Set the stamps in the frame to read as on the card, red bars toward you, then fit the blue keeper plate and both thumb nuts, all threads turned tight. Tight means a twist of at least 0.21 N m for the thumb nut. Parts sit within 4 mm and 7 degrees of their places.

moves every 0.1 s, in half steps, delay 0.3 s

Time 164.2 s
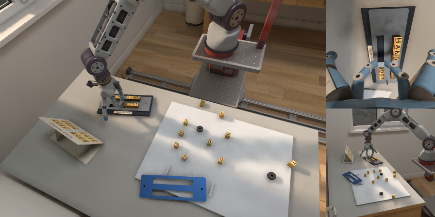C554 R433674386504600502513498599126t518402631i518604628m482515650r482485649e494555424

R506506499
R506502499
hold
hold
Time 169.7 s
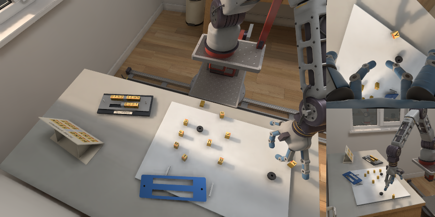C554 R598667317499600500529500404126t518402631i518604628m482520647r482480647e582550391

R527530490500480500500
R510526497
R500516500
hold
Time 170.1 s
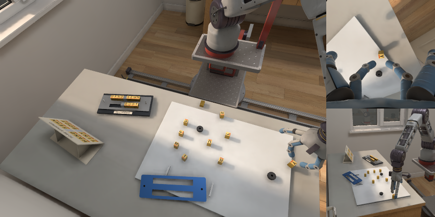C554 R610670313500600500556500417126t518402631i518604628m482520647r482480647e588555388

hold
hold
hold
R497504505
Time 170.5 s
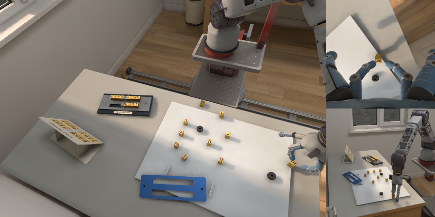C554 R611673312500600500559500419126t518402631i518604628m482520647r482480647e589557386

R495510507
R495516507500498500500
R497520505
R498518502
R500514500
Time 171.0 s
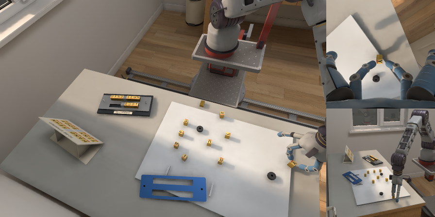C554 R611675313500600500559500419126t518402631i518604628m482520647r482480647e588557386

hold
hold
hold
Rm500492500r500509500
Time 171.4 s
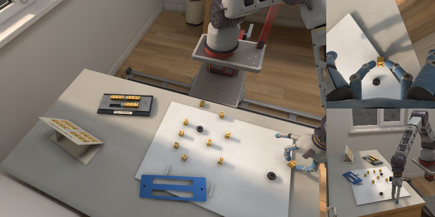C554 R610678313500600500559500419126t518402631i518604628m482520647r482480647e589558385

hold
Rm500491500r500509499
Rm500491499r500511498
Rm500491499r500511498
Rm500490499
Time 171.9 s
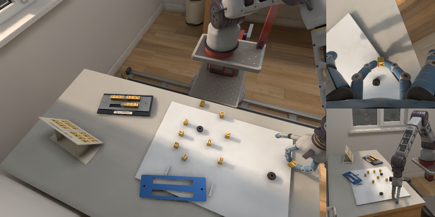C554 R610678313500600500559500419126t518402631i518604628m482515648r482485648e589558385

Rm500489498
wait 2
R498490500
R496472501500502500500
R487450506500510500500
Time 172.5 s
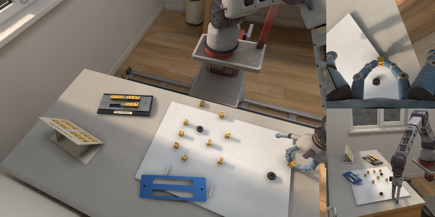C554 R610678313500600500559500419126t518402631i518604628m482514650r482485649e589558385

R471438510500520500500
R446456520500536500500
R423482528500552500500
R412498534502558500500
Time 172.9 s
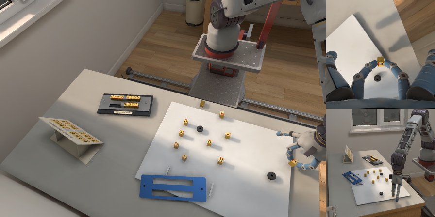C554 R608671314500600500555500417126t518402631i518604628m482515650r482485649e586553389

R410498534502560500500
R410498532500560500500
R410498532500560502500
R408500532500560502500
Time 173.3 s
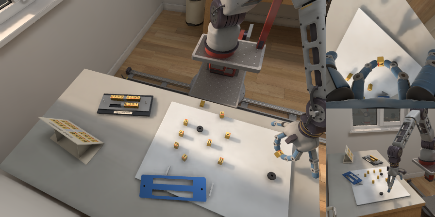C554 R595667319500600500527500404126t518402631i518604628m482515650r482485649e579547393

R406500532500560500500
R406498532500560500500
R406498532500558502500
R404500533500558502500
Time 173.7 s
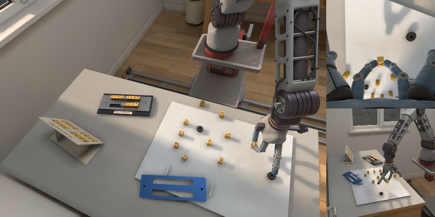C554 R573667326500600500478500402126t518402631i518604628m482515650r482485649e567542398

R402500535500560500500
R402500535500560500500
R402498535500560502500
R402500537500558502500
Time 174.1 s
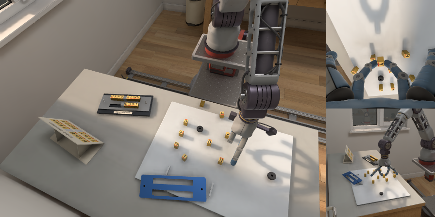C554 R555666332501600500444500417126t518402631i518604628m482515650r482485649e560539401

R402500537500558502500
R400500537500560500500
R399500540500560500500
R399500542500560502500
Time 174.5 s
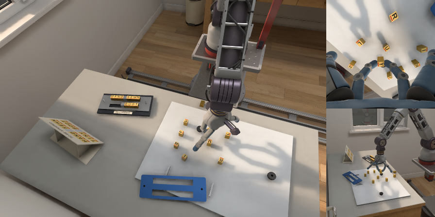C554 R532667340501600499411500454126t518402631i518604628m482515650r482485649e547537406

R401500541500558502500
R401498541500558502500
R399500542500560500500
R399500544500560500500
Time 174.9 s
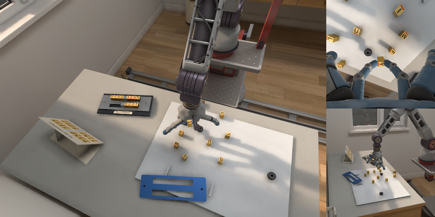C554 R513667347501600499400501491126t518402631i518604628m482515650r482485649e539537409

R400500546502560502500
R402498545502558502500
R402500545500558502500
R402500547500560502500
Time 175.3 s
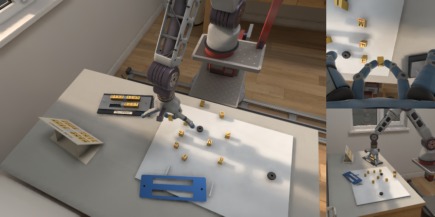C554 R492667356501600498406502534126t518402631i518604628m482515650r482485649e528538413

R402500549500560502500
R404500549500560502500
R404500549500560502500
R404500549500558502500
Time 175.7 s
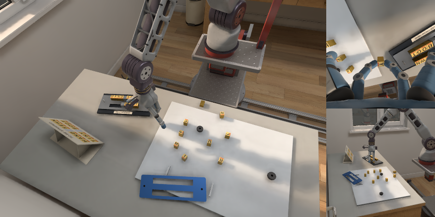C554 R468666367500600499433501574126t518402631i518604628m482515650r482485649e516541419

R406500549500558502500
R408500548500558502500
R414502547500556500500
R429514539500546500500
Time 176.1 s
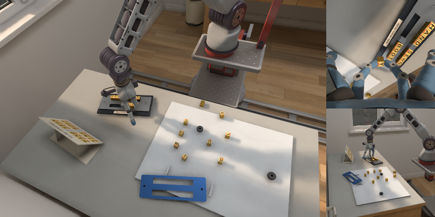C554 R448666377499600499470501595126t518402631i518604628m482515650r482485649e505546423

R450526528500532502500
R474528514500518502500
R491524505
R500514500
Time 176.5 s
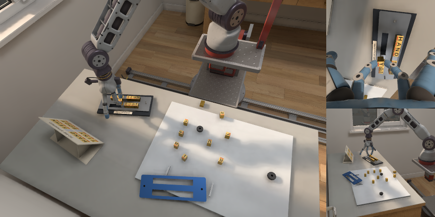C554 R432668386499600499507501600126t518402631i518604628m482515650r482485649e497552426

hold
hold
hold
hold
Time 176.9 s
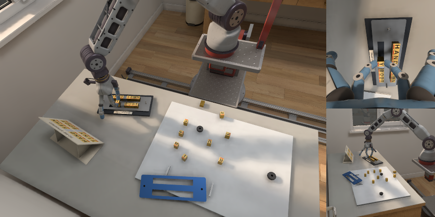C554 R429673387499600499512501599126t518402631i518604628m482515650r482485649e495553426

R500500500502500500500
R502502500506504501500
R504506499506504501500
R504506499504502501500
R502506502
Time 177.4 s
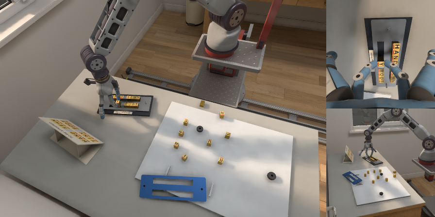C554 R429673387498600501513499599126t518402631i518604628m482515650r482485649e495554425

R502508500
R500510500
R502510500
R504508499
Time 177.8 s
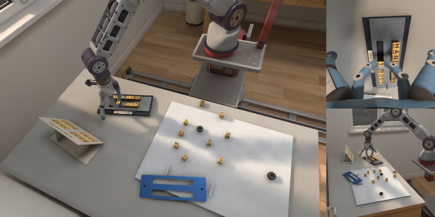C554 R430674387498600503514498599126t518402631i518604628m482515650r482485649e495554425

R506506499
R504502499
hold
hold
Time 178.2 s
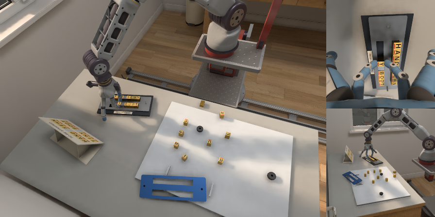C554 R431676387498600503514498599126t518402631i518604628m482515650r482485649e495555424

Rm500502500r500498500
Rm500504500r500496500
Rm500505500r500495500
hold
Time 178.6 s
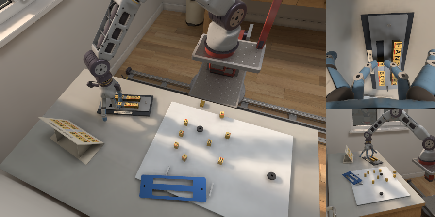C554 R431676387498600503514498599126t518402631i518604628m482515650r482485650e495555424

Rm500501499r500499499
Rm500500498r500500498
Rm500500498
Rm500501498r500500498
Rr500499499
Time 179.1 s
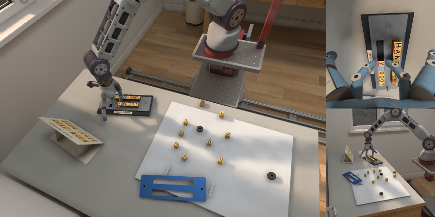C554 R431676387498600503514498599126t518402631i518604628m482519648r482481648e495555424

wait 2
R502486500
R504472499
R522456497
R545454491500498500500
R573466485500496500500
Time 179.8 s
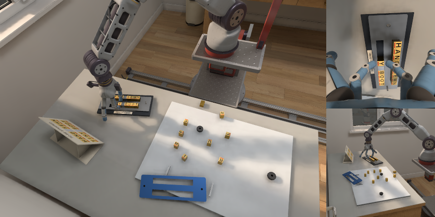C554 R431675387498600503514498599126t518402631i518604628m482520647r482480647e495554424

R590488482500496498500
R600498481500496498500
R603500482500496498500
R603500482500496498500
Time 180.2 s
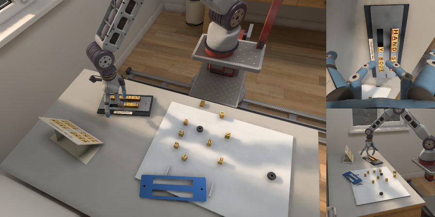C554 R440667385497600503512498599126t518402631i518604628m482520647r482480647e503546425

R602500480498496498500
R602500480498496498500
R602500480500496498500
R603500482500496498500
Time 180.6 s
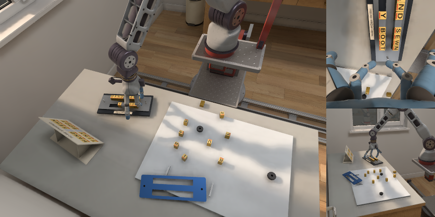C554 R464667381498600502509498600126t518402631i518604628m482520647r482480647e517537424

R600500481500496498500
R600498481500496498500
R602500480500496498500
R603500482500496498500
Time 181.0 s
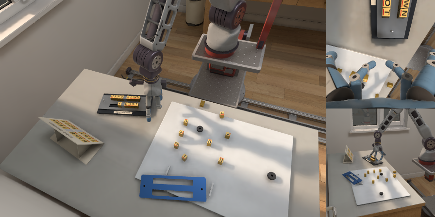C554 R483667378498600501507499600126t518402631i518604628m482520647r482480647e525534423

R600500481498496498500
R600498481498496498500
R602500480500496498500
R602500480500496498500
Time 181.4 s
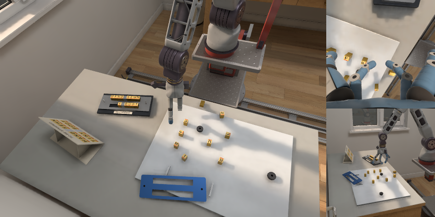C554 R504667374499600501504499600126t518402631i518604628m482520647r482480647e536530422

R601500483500496498500
R599500483500496498500
R594504482500496498500
R575514487498496498500
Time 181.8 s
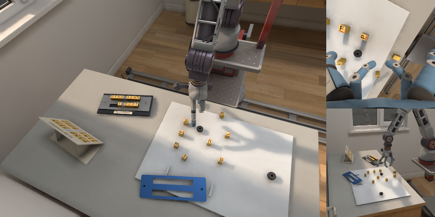C554 R526667370499600500501500600126t518402631i518604628m482520647r482480647e547528421

R553526490
R528530496
R510526499
R500514500
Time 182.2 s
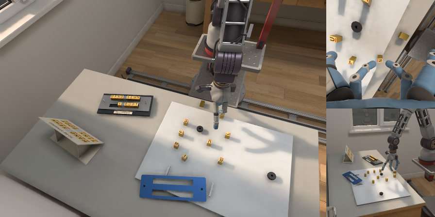C554 R545668367500600500498500600126t518402631i518604628m482520647r482480647e555528419

hold
hold
hold
hold
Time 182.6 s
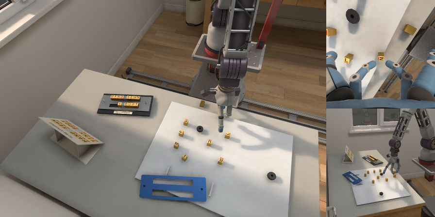C554 R549673366500600500497500600126t518402631i518604628m482520647r482480647e556530415

R496506501
R492512501
R492520501502502500500
R496522501
R500520500
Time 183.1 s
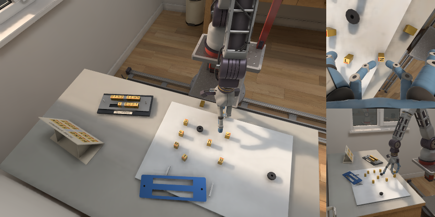C554 R548674366500600500497500600126t518402631i518604628m482520647r482480647e556530415

R500514502
hold
hold
hold
